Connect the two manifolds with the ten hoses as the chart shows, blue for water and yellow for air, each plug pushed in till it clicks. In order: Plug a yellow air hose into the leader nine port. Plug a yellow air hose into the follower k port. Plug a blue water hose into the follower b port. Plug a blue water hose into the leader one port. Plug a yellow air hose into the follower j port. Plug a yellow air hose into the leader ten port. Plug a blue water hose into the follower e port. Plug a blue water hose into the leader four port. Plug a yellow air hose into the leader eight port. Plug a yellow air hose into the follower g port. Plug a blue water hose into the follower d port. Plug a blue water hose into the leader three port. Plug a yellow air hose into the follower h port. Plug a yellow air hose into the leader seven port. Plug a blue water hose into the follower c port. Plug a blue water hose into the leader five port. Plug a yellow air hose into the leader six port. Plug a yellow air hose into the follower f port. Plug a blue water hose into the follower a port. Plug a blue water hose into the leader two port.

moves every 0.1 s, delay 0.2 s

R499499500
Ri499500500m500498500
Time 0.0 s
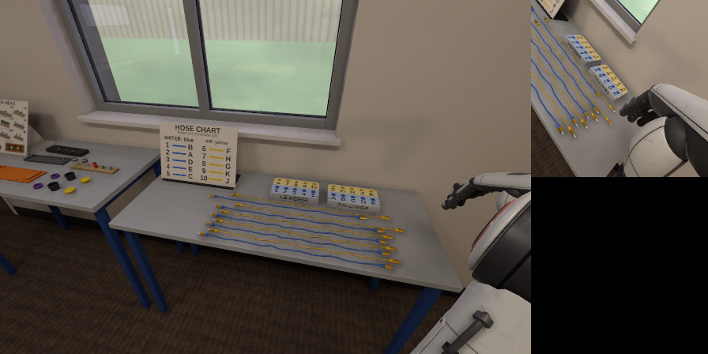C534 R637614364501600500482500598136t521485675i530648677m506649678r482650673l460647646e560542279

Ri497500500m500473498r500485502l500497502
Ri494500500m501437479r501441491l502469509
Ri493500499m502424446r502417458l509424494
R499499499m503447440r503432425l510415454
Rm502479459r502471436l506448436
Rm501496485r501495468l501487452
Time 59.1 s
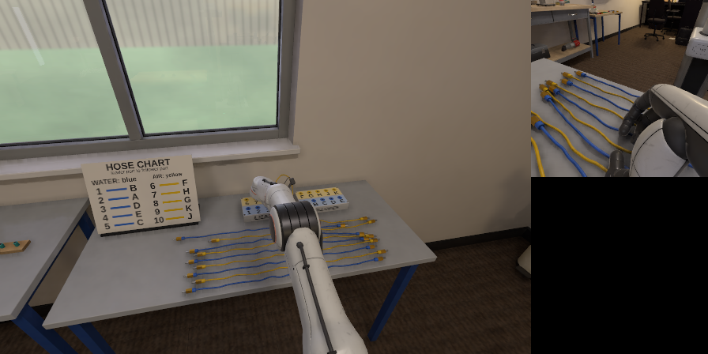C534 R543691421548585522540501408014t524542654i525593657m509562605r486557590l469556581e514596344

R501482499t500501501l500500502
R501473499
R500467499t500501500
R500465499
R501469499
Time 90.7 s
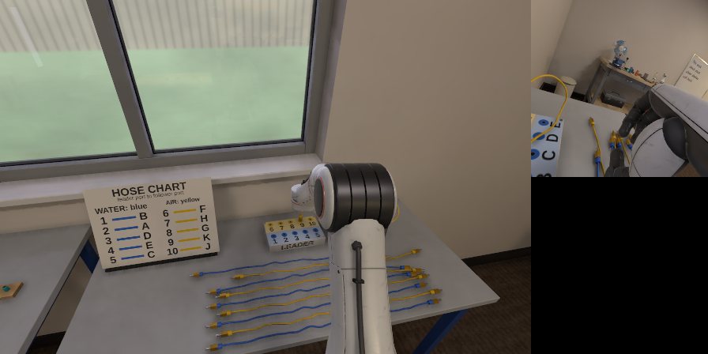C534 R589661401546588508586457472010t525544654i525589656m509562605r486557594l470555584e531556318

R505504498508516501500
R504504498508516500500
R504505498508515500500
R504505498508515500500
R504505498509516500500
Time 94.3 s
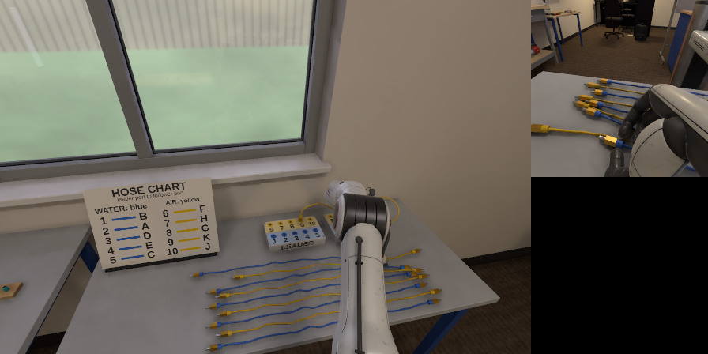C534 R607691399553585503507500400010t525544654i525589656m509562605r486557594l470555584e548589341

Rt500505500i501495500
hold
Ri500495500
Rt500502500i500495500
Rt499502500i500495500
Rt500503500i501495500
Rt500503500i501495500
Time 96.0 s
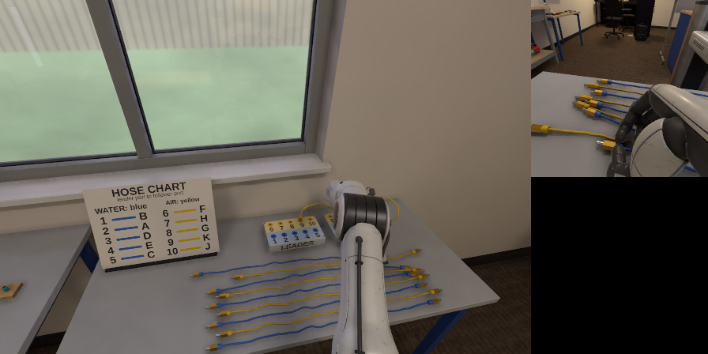C534 R607690399553585503507500400000t523551656i527578657m509562597r486557587l470557578e548588341

R500482499m500500496r500501496l500501497
R500480499m500501496r500501497l500501497
R500480499
R500485499m500502498r499502498
R500492499
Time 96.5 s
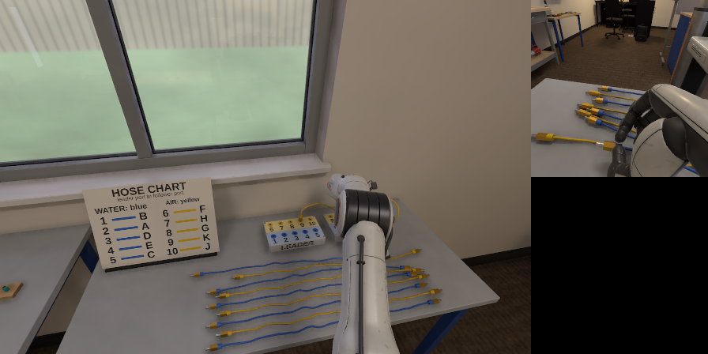C534 R607682399552585504507500400000t523551656i527578657m509562591r486559581l469559574e547584339

R500498499500501499500
hold
Rt506523486i503481488r500501499
hold
hold
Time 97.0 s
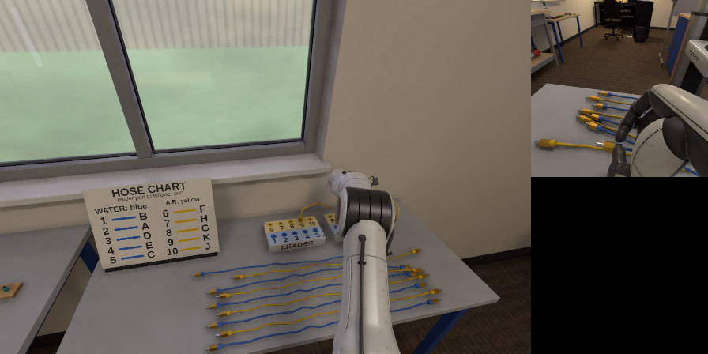C534 R607678399553585503506500400000t523551656i527578657m509564589r485560580l469559572e547583338

R499499500
hold
R499499499
hold
hold
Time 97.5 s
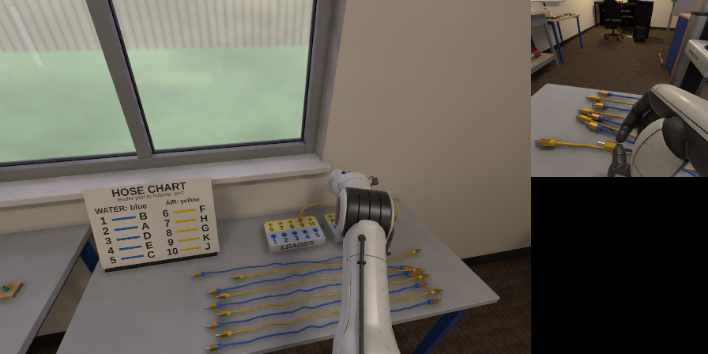C534 R607678399553585503506500400000t522551656i526578657m509564589r486561579l469559572e547583338

R500512499
R500525499
R499529499t507524486i504481489
R499521499
R499511499
hold
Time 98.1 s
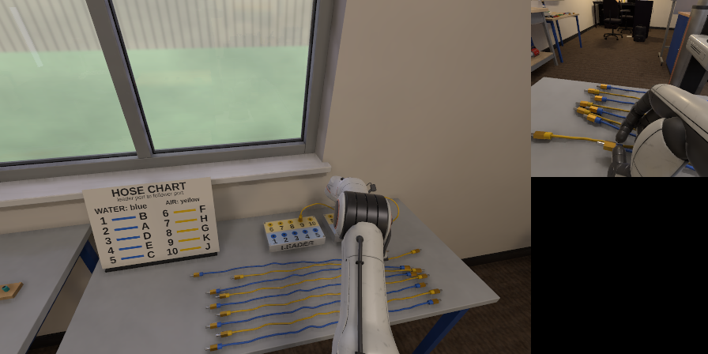C534 R607687399553585503506499400000t522551656i526578657m509564589r486561579l469559572e547587341

hold
hold
hold
Rt501516491i503485491
Rt499504498i501495497
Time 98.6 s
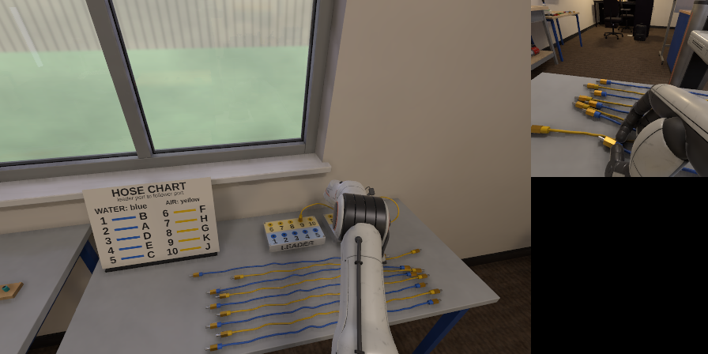C534 R607690399553585503506500400000t527552655i526579658m509564589r486561579l469559572e548589341

Rt499498501i500500499
Rt499497501i500501499
Rt499496501i500502500
Rt499495500i499506500m500500503r500499502l500499502
Rt499492500i499510499m500498509r500498506l501497504
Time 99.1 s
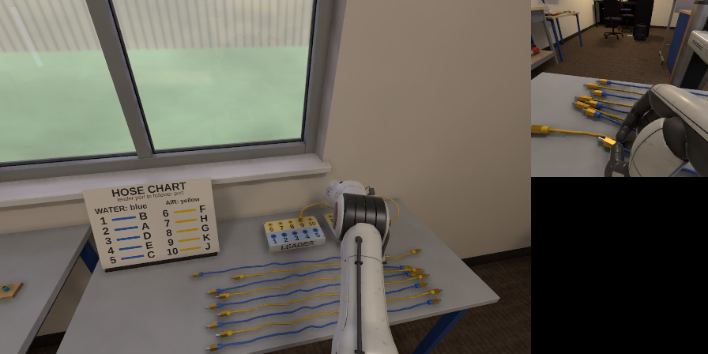C534 R607690399553585503506500400000t527552655i526579658m509564589r486561579l469559572e548589341

R500499499t499495499i499508498m500497511r500498505l501497508
Ri500504499m500498510r500498509l501499505
Rm500500503l500500503
R499498499t499500500i500499500m500500503r500499506l500500502
R496491499m500500503l500500502
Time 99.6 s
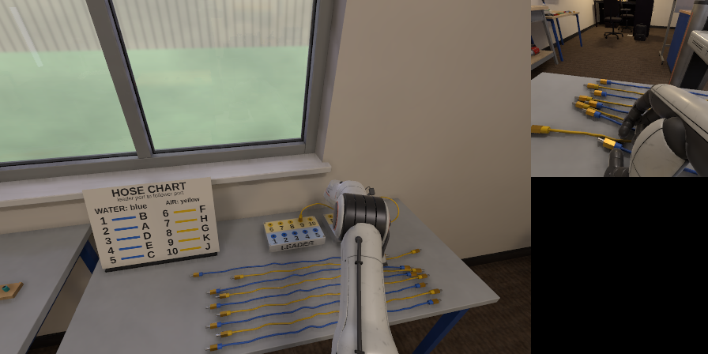C534 R607690399553585503506500400010t525544655i525590657m509562599r486558585l469556578e548589341

R492484499r500500503l501500502
R488481498m500501502l501500502
R485481498l501500502
R486481498500500500500l500499502
R489482498
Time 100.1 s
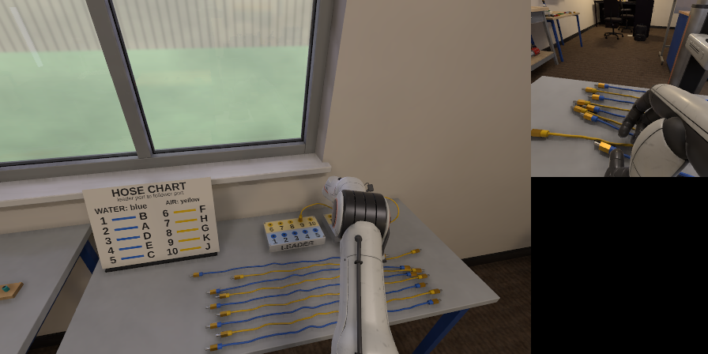C534 R604685399553585503506500400010t524544655i525589657m509561604r486557594l470556582e546585340

R494489499
R498497499
R500500499
hold
R501501500500501500500
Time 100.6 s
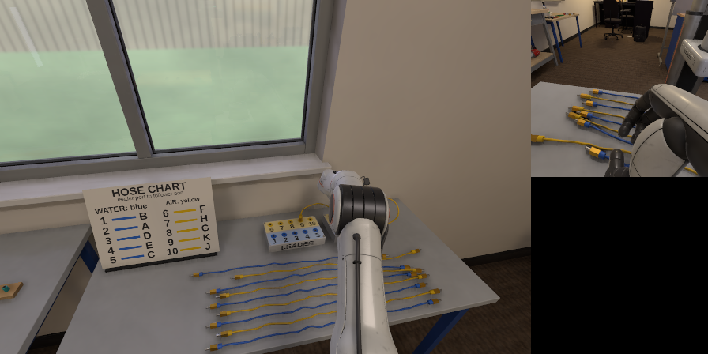C534 R599678398553585504507500400011t524544655i525589657m509562605r486557594l469555584e543580338

R506508503500504500500
R511515505500507500500
R513518504500508500500
R513518502501507500500
R511516500
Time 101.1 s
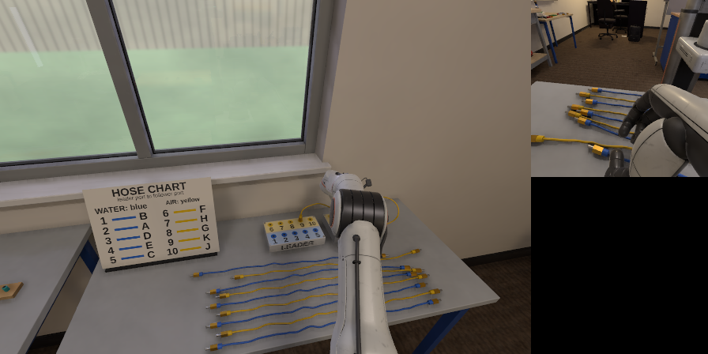C534 R601682399553585500501500400011t524544655i525589657m509562605r486557594l469555584e546586341

R509513499
R505509499
R502506499
R501502499
R500500499
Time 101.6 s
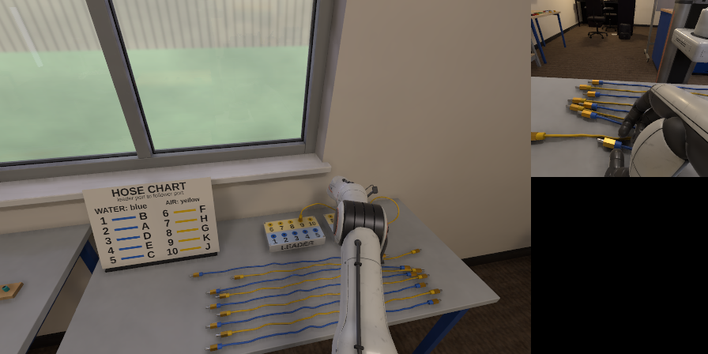C534 R607690400553585497494500400011t524544655i525589657m509562605r486557594l469555584e549596344

R500499499500500500500
hold
hold
Rt500503500i500496500
Rt500505500i501495500
Ri501495500
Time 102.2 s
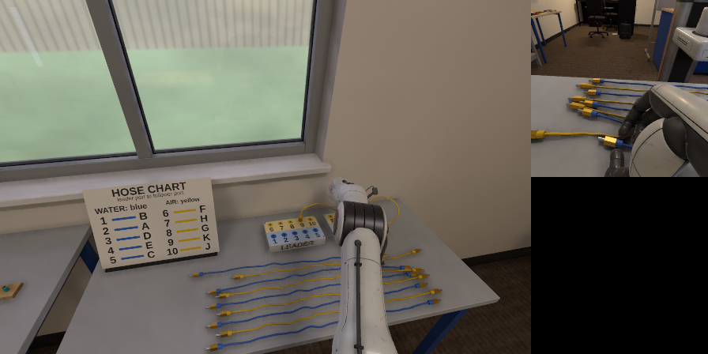C534 R607691400553585497494500400010t524544655i525589657m509562605r486557594l469555584e550596344

Rt500503500i501495500
Rt500502500i500495500
Rt500503500i500495500
Rt500503500i500495500
Rt500504500i501494500
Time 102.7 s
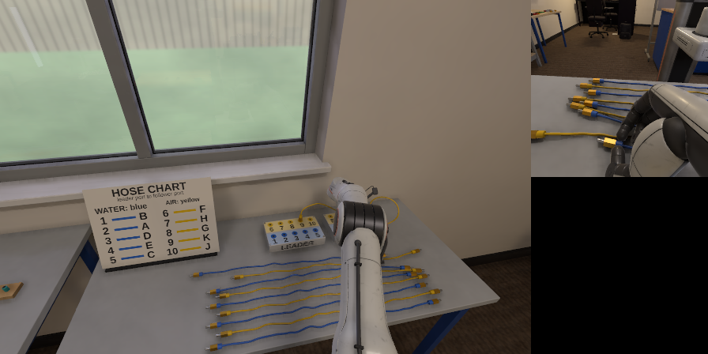C534 R607691400553585497494500400002t524549655i526582657m509562605r486557594l469555584e550596344

Rt500500499i500498500
Rt501508496i502492495m500500498r500500498l501500499
Rt502516492i503485490m500499495r500500496l501501496
Rt503522488i504480486r500500496
Rm500500495r500500496l501501496
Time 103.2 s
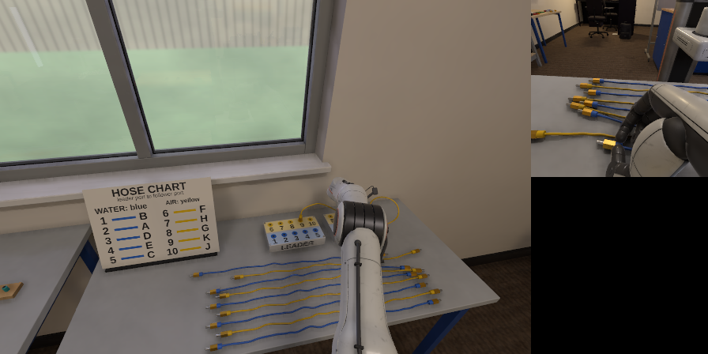C534 R607691400553585497494500400000t524551655i526578658m509562604r486557593l470555584e550596344

R499496499t503523488i505479486m500500495r500500496l501501497
R500493499m500500496r500500496l501501497
R500490500m500500496r500501496l500501497
R500487499m500500496r500501496l500501497
R500483499m500500496r500501496l500501497
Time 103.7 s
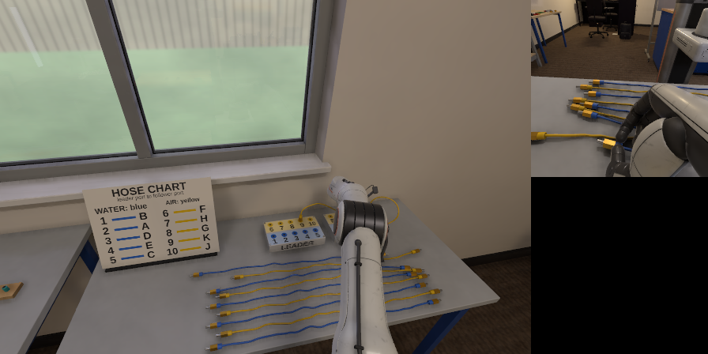C534 R607690400553585497494500400000t525551655i526578658m509561596r486557587l470557578e549595343

R499480499m500501496r499501496l500501497
R499480499
R500482499m500502498r499502498l500501498
R500490499
R500497499
